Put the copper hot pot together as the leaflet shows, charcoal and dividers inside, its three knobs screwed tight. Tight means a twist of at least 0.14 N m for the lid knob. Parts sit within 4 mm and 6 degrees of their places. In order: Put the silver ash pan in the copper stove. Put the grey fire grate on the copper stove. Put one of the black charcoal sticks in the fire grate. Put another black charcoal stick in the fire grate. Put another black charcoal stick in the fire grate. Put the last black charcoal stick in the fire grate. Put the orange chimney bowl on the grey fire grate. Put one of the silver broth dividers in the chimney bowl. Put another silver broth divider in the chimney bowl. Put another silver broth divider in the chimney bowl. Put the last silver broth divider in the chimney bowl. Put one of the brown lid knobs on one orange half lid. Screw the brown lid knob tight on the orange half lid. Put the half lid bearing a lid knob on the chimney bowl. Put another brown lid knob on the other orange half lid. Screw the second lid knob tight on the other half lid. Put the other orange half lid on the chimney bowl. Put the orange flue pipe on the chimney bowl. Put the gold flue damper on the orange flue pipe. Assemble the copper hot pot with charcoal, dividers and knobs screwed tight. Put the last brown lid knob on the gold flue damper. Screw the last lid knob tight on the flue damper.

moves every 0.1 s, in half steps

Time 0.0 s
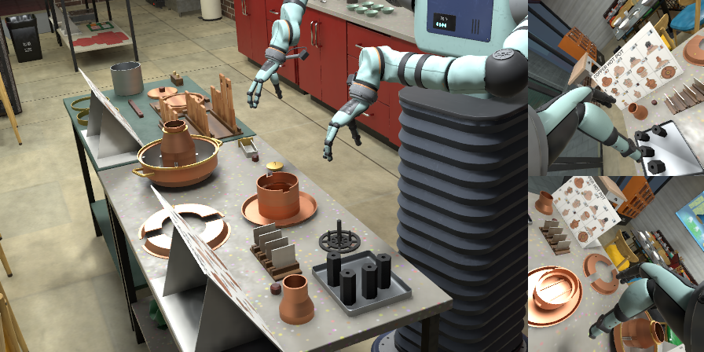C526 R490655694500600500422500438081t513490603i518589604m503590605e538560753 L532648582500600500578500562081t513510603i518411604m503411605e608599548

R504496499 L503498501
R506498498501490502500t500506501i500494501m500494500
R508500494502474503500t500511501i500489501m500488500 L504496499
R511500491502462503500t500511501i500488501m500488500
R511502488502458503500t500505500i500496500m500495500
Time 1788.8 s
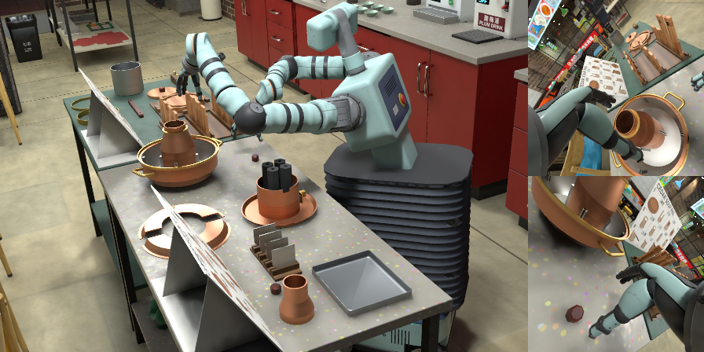C526 R469714769500600500405500532081t513489603i518589604m504590605e512672833 L430660734501600500564500423081t513511603i518411604m503410606e479656665

hold
hold
hold
hold
B506494500
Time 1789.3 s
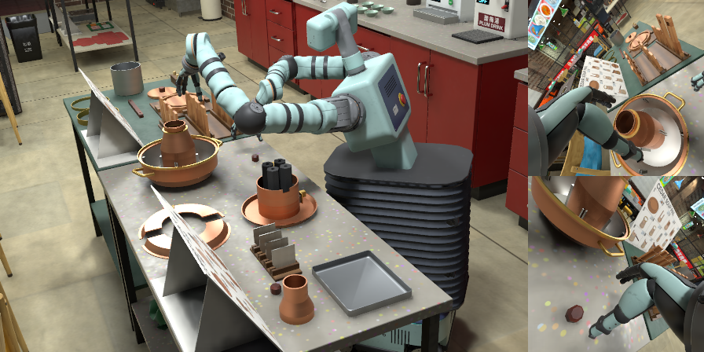C526 R469714769500600500405500532081t513489603i518589604m504590605e512672833 L430660733501600501564500423081t513511603i518411604m503410606e479656665

B515483500
B523476501
B524475500
B517481500
hold
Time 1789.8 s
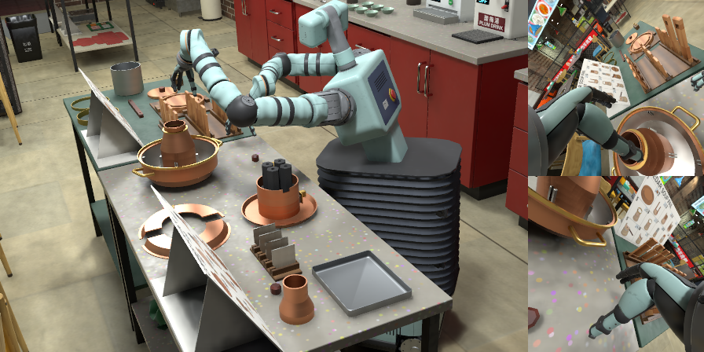C526 R463715784501600499405501532081t513489603i518589604m504590605e507672847 L424661750501600500564499423081t513511603i518411604m503410606e474656679

hold
hold
hold
hold
hold
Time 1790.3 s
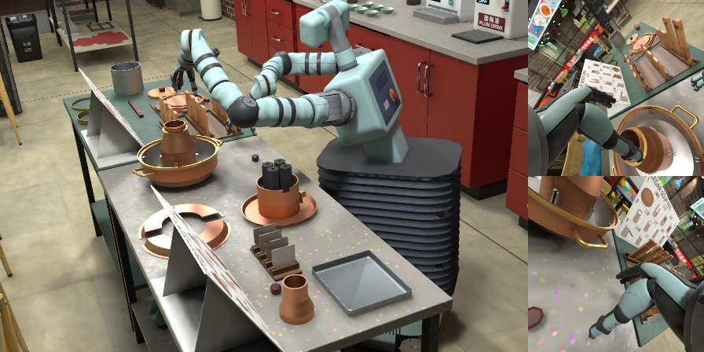C526 R464714782500600500405500532081t513489603i518589604m504590605e507672847 L425660747501600501564500424081t513511603i518411604m503410606e474656679

hold
hold
hold
hold
hold
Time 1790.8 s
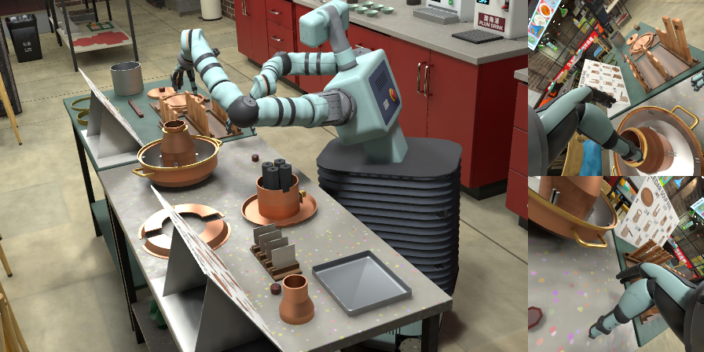C526 R464714782500600500405500532081t513489603i518589604m504590605e506672847 L425660747501600501564500424081t513511603i518411604m503410606e474656679

hold
hold
hold
hold
hold
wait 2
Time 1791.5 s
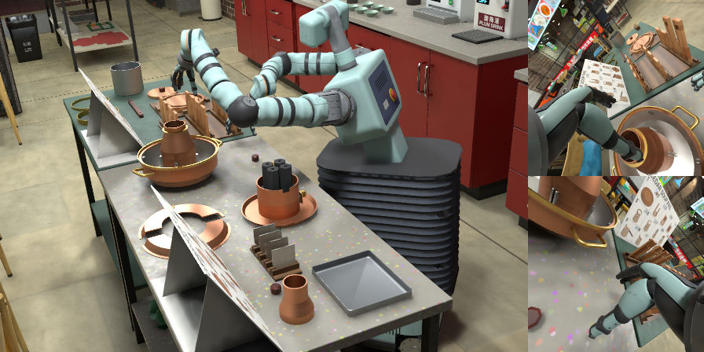C526 R464714782500600500405500532081t513489603i518589604m504590605e506672847 L425660747501600501564500424081t513511603i518411604m503410606e474656679

hold
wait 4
B499501500
B493506500
B482516499
B475523498
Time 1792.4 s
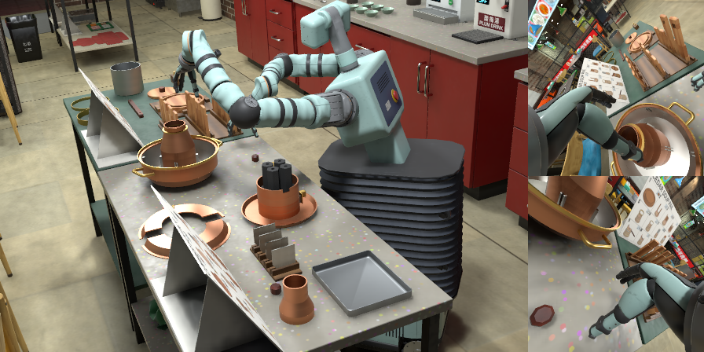C526 R467714777500600499405501532081t513489603i518589604m504590605e509672843 L427660743501600500564499423081t513511603i518411604m503410606e477656674

B475522498
B483515499
hold
hold
hold
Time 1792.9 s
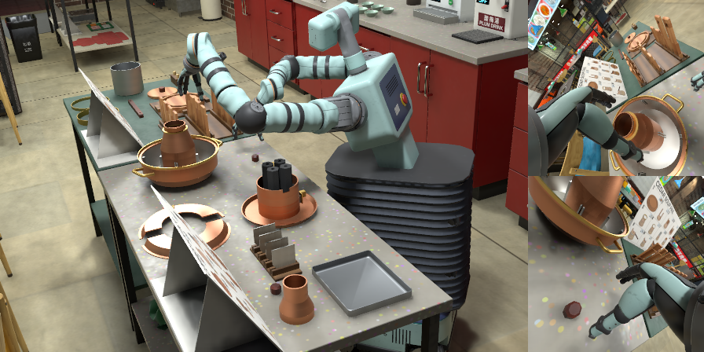C526 R470715771500600499406501533081t513489603i518589604m504590605e513673835 L430661736501600500564499423081t513511603i518411604m503410606e480656667

hold
hold
hold
hold
hold
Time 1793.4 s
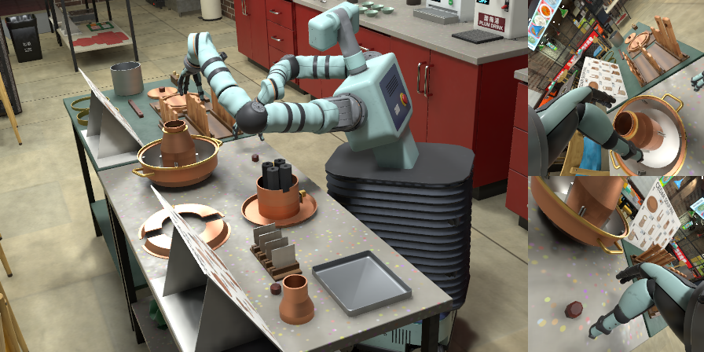C526 R471714770500600500406500533081t513489603i518589604m504590605e513672834 L431660735501600501564500423081t513511603i518411604m503410606e480656666

hold
hold
hold
hold
hold
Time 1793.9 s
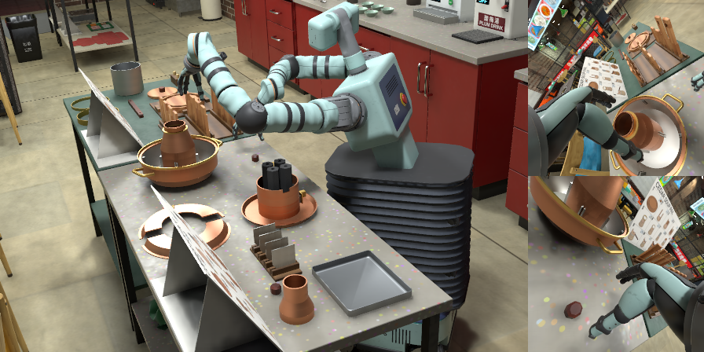C526 R471714770500600500405500533081t513489603i518589604m504590605e513672834 L431660735501600501564500423081t513511603i518411604m503410606e480656666

B503497500
B511488501
B520479502
B523476501
B519481501
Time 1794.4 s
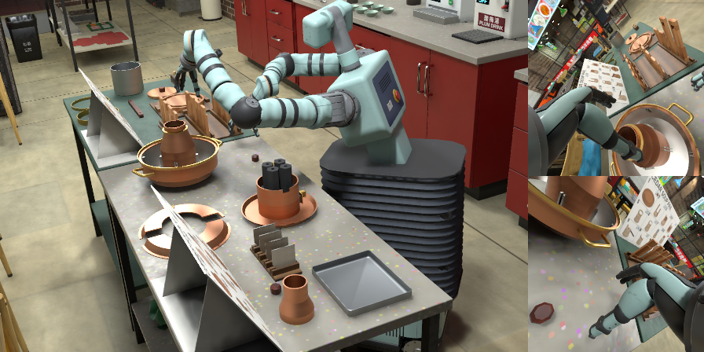C526 R467714780500600500405500532081t513489603i518589604m504590605e509672845 L427660745501600500564500423081t513511603i518411604m503410606e476656676

B509491501
hold
hold
hold
hold
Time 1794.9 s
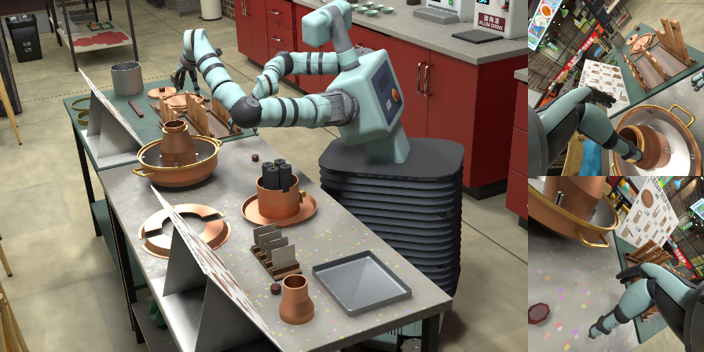C526 R466714781500600500405500532081t513489603i518589604m504590605e508672847 L427660746500600501565500424081t513511603i518411604m503410606e476656678

hold
hold
hold
hold
hold
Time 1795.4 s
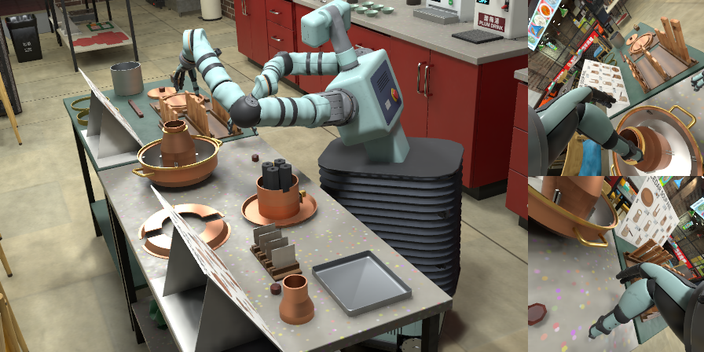C526 R466714782500600500405500532081t513489603i518589604m504590605e508672847 L426660747500600501564500424081t513511603i518411604m503410606e476656678

hold
hold
hold
hold
hold
hold
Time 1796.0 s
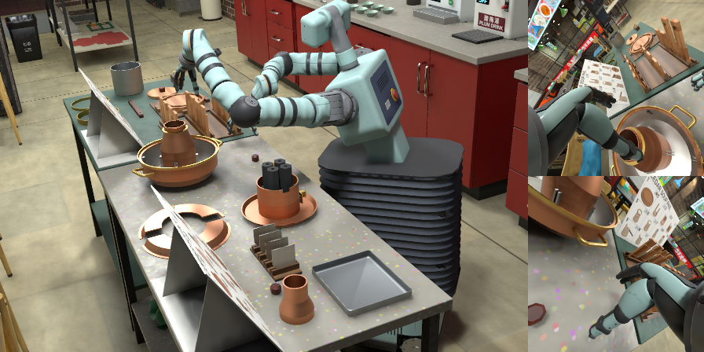C526 R466714782500600500405500532081t513489603i518589604m504590605e508672847 L426660747501600501564500424081t513511603i518411604m503410606e476656678

hold
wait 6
B497503500
B490513500
B483522500
B481525500
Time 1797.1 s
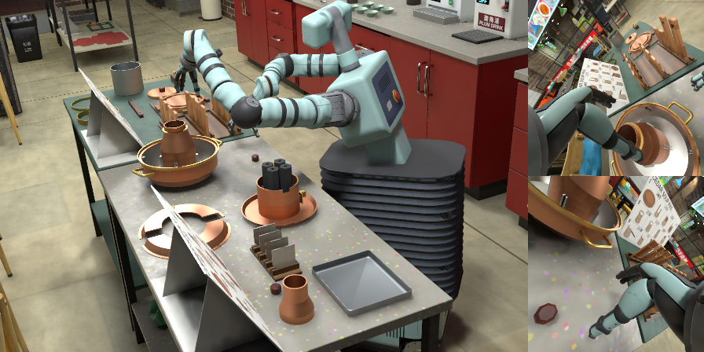C526 R467714777500600499405500532081t513489603i518589604m504590605e510672840 L428660742501600500564500424081t513511603i518411604m503410606e478656672

B485519500
hold
hold
hold
hold
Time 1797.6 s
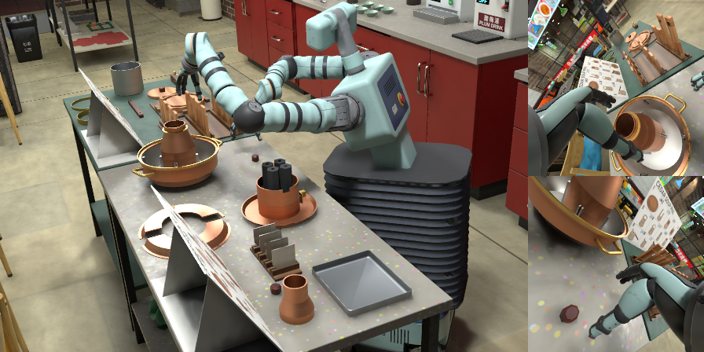C526 R469715771500600499405501532081t513489603i518589604m504590605e511672835 L429661736501600500564499423081t513511603i518411604m503410606e479656667

hold
hold
hold
hold
hold
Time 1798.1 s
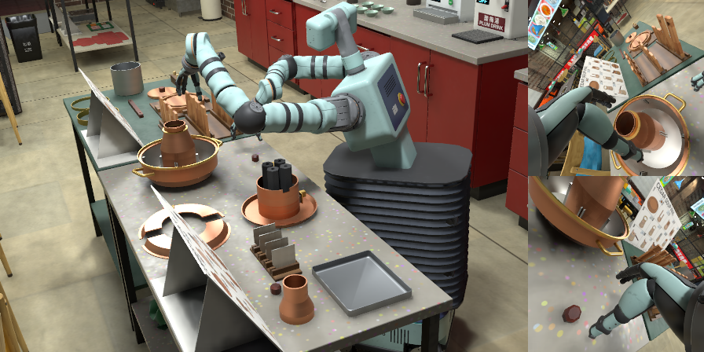C526 R469714770500600500405500532081t513489603i518589604m504590605e511672835 L430660735501600501564500424081t513511603i518411604m503410606e479656666

hold
hold
hold
hold
B504496500
